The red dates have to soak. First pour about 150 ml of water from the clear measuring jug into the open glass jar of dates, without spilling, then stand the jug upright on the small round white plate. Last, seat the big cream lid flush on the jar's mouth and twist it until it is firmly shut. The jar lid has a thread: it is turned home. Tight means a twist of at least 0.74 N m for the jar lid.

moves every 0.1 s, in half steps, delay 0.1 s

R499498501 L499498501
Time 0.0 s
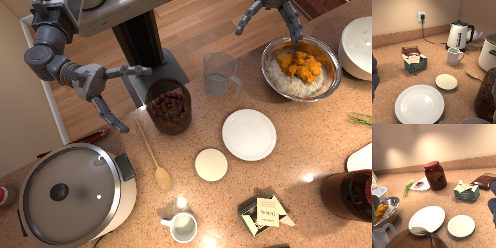C571 R464609305593507463462528412126t500425646i512574647m488574647e405606352 L549609352482519403402500518126t500575645i512426647m488426647e540601427

Lt500502499i500498499m500498499
Lt500510494i500490495m500490495
Lt500519488i500480489m500480489
Lt500523483i500476484m500476484
Lt500518485i500480486m500480486
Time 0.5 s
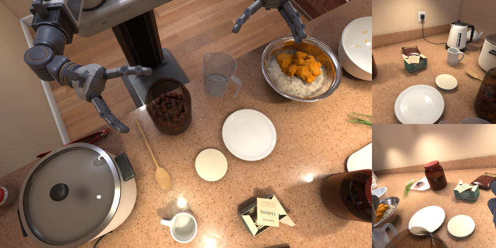C571 R464609305593507463462528412126t500425646i512574647m488574647e405606352 L549609352482519403402499518126t500588638i512413640m488413640e540601427

hold
Li500495496m500495496
hold
Lt500499501i500501500m500501500
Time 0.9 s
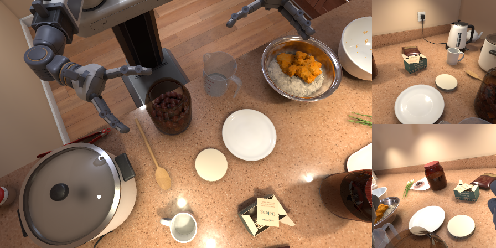C571 R464609305593507463462528412126t500425646i512574647m488574647e405606352 L549609352482519403402499518126t500602626i512398629m488398629e540601427

R490502507496496501500 L493504504504502499500t500495505i500510506m500510506
R475510517493488504500 L482512507510504496500i500506504m500506504
R458522529487480507500 L468524510518508493500t500495504i500506503m500506503
R445530536485474510500 L456534513524510493500t500494505i500505503m500505503
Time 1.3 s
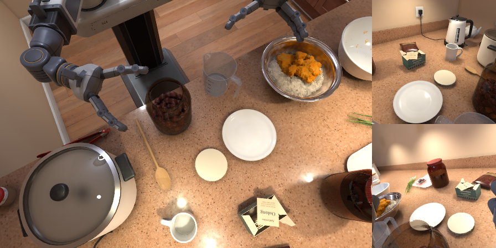C571 R461611307594508468467524409126t500425646i512574647m488574647e403607352 L547612353481524405402500520126t500598630i512405633m488405633e539601427

R438536540483470511500 L451538513530512493500t500495503i500503502m500503502
R434536542483468511500 L448540513531512491500t500486508i500510506m500510506
R435536540483468511500 L449542515531512491500t500497502i500502501m500502501
R440534539483470511500 L449542515531512491500t500489507i500510505m500510505
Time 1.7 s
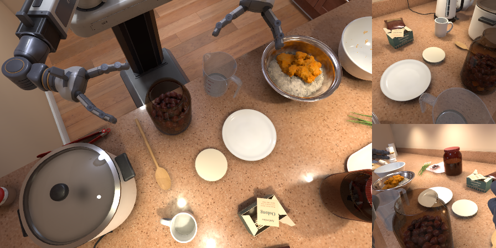C571 R448619316598512487485510402126t500425646i512574647m488574647e392611349 L536621356475544414404501528126t500588636i512411637m488411637e534599425

R451526533486474509500 L452540512530510490500t500505498i500497498m500497498
R465518524490482507500 L455536512528510491500
R482510513494490506500 L462530510523510494500t500507496
L473520507516506496500
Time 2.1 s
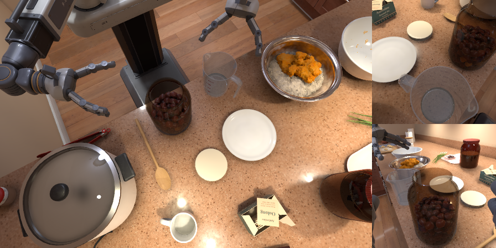C571 R439624322599517501501500400126t500425646i512574647m488574647e383613346 L527630359473562427406501535126t500590636i512411637m488411637e527597422

R499498501500498500500 L486510506508504497500
L494502503504502499500
hold
R500498503
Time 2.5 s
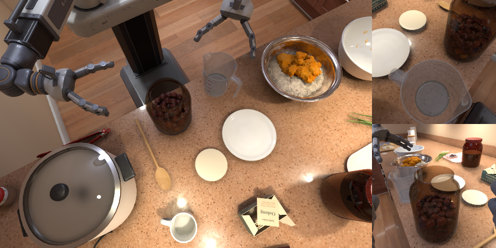C571 R439624322599517502502500400126t500425646i512574647m488574647e382613346 L524632359472567431407500538126t500592635i512410636m488410636e525597420

L500498503
hold
hold
R500496503 L499496504
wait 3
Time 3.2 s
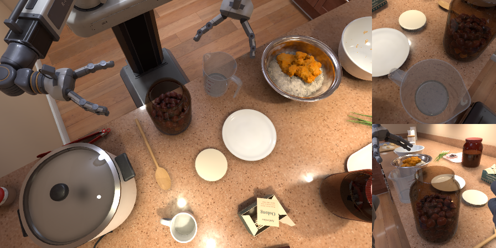C571 R439624322599517502502500400126t500425646i512574647m488574647e383613346 L524632360472567431407500538126t500592635i512410636m488410636e524597420

L500518500
L500540500500502500500
L497558500
L497568500500504500500
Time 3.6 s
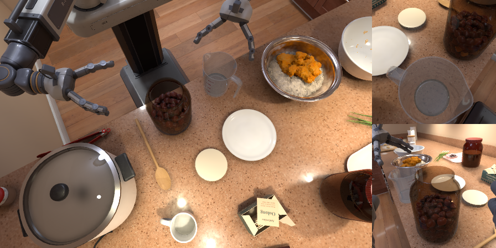C571 R439624322599517502502500400126t500425646i512574647m488574647e383613346 L524636360472567431408500538126t500592635i512410636m488410636e525600420

L499572501
L501574501500502500500
L499572501
L499568501
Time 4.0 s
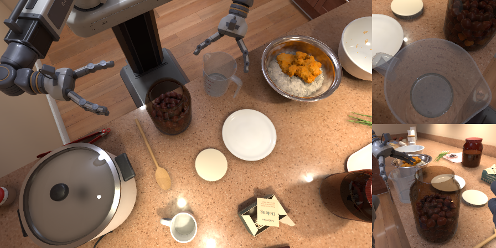C571 R439624322599517502502500400126t500425646i512574647m488574647e383613346 L523651359470567432408500540126t500592635i512410636m488410636e525612420

L499552501
L500534503
L500514503
hold
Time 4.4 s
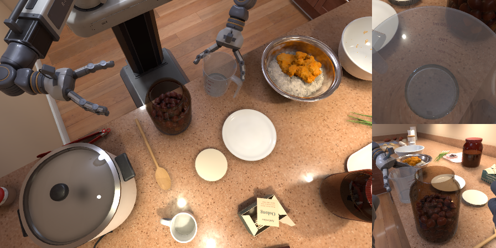C571 R439624322599517502502500400126t500425646i512574647m488574647e383613346 L523663359470567432408500540126t500592635i512410636m488410636e525621420

hold
hold
hold
L500498500
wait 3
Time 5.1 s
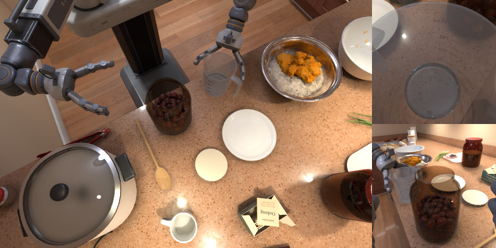C571 R439624322599517502502500400126t500425646i512574647m488574647e383613346 L523664359470567432408500540126t500592635i512410636m488410636e525621420

L499496501t500494504i500504503m500504503
hold
Lt500494504i500504503m500504503
Lt500496503i500504503m500504503
Lt500501499i500504503m500504503
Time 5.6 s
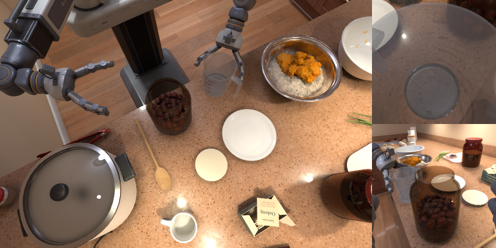C571 R439624322599517502502500400126t500425646i512574647m488574647e383613346 L523664359470567432408500540126t500586638i512414639m488414639e525621420

Li500504503m500504503
Li500505503m500505503
Li500505503m500505503
Lt500502499i500505503m500505503
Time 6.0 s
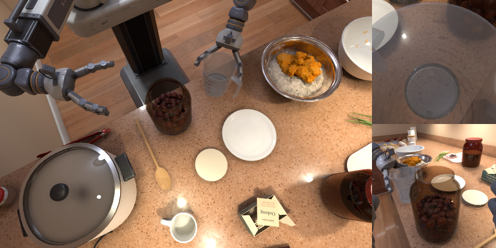C571 R439624322599517502502500400126t500425646i512574647m488574647e383613346 L523664359470567432408500540126t500587637i512418642m488418642e525621420

Li500499500m500505503
Li500498499m500505503
Lm500505502
Lm500505501
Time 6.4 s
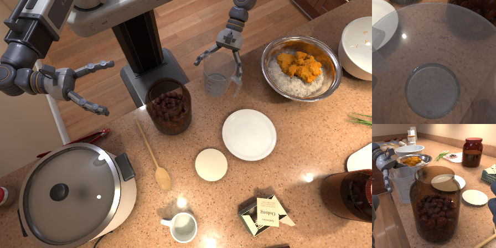C571 R439624322599517502502500400126t500425646i512574647m488574647e383613346 L523664359470567432408500540126t500589637i512419643m488424646e525621420

Lm500505501
Lm500506501
Lm500505500
Lm500505500
Lm500504500
Lm500504500
Lm500504500
Lm500504500
Lm500504500
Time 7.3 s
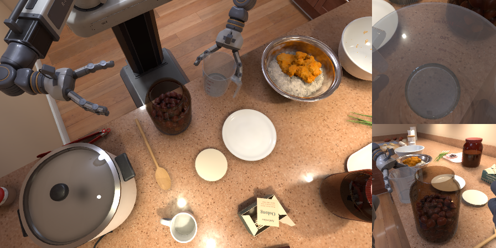C571 R439624322599517502502500400126t500425646i512574647m488574647e383613346 L523664359470567432408500540126t500589637i512418642m488438647e525621420

Lt500497503i500502501m500499500
Lt500491505i500506503m500504501
Lt500484508i500512505m500510502
hold
Lt500487506i500512505m500515501
